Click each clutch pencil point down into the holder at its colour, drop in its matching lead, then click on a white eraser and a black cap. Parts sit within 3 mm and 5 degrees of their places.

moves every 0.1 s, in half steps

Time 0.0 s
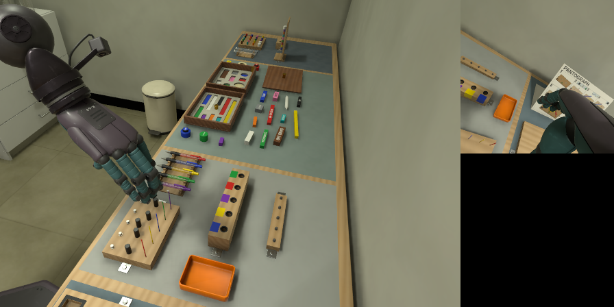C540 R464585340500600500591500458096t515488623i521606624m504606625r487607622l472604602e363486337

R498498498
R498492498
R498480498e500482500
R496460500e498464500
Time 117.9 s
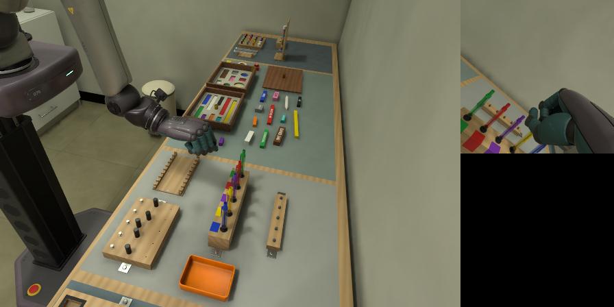C540 R497614385547585477584449483000t534557610i516537580m506540565r490537559l478538555e431498400

Rt484437515i500559547m500502506r500501505
Rt486448502i495563519m500501506r500503507l501501504
Rt489471496m500502505
Ri497514496m500502504
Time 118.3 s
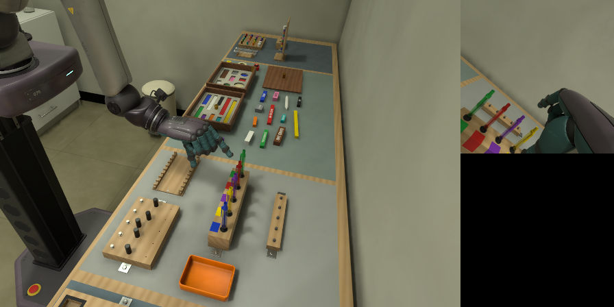C540 R497614385547585477584449483065t518492624i516602625m506542572r490540565l479538559e431498400

Rr500500501
Ri500501500
R492500497502504500500t500515501i500488502
R483502490504510502500t500517499
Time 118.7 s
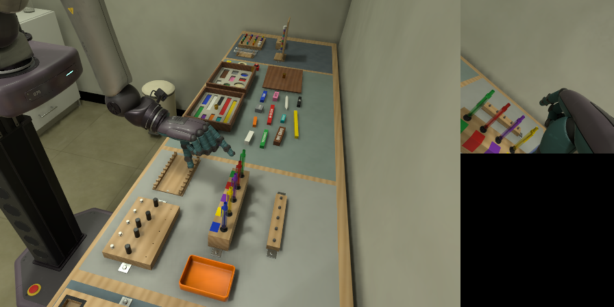C540 R497614385547585477584449483071t515489623i515605624m506544575r490540566l479539559e431498400

R468506480508520503500t500515497i500486499
R457508469511528505500t500510490i500489491
R448512464515534508500t500511485i500488485
R444512460517538510500t501510487i501489485
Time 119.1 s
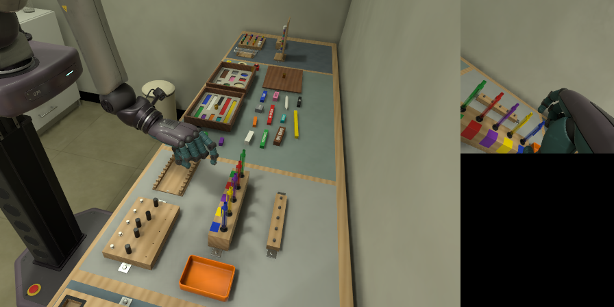C540 R490615381541588476582453467036t516512615i515583617m506544575r490540566l479539559e429496399

R440514459517540510500t501512492i501490491
R440514457517540510500t501510497i501490497
R440514457517540510500t501513499i501489499
R440514457517540510500t501508500
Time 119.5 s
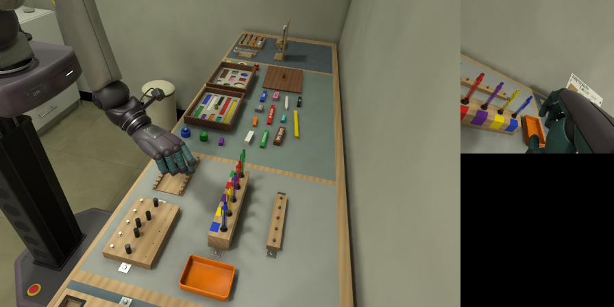C540 R479618373530593477573462443016t517525607i517569608m506544575r490540566l479539559e427494399

R440514459517540510500i501495500
R440514459517540510500i500496500
R440514457517540510500t499495499i500497499m500500499r500500499
R441514455517540510500t500503497i502490496m500500497r500500497l500501498
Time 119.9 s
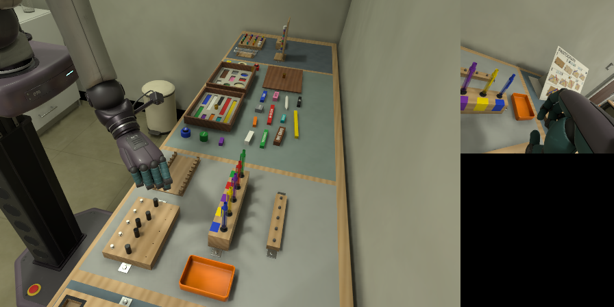C540 R469621366519596481559473424009t517529607i518564608m506544574r490540566l479539559e425492398

R441514455517540510500t500500499i500498499m501500500r500500499l500500501
R442514457517540510500t501508497i501493497m500500499r500500499l500500499
R440514457517540510500t500501501i499504502m500500502r500500502l500500501
R440514457517540510500
